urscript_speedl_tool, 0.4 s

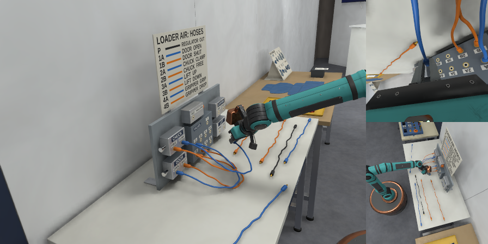R 184 550 1145, -32 71 63, -89 0 -46, 13. Camera 650, -3 36 93, 100 8 0

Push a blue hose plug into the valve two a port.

speedl(in_tool([-0.042, 0.119, 0.014, -0.51, 0.01, -0.51]), a=5)
rq_move(255)
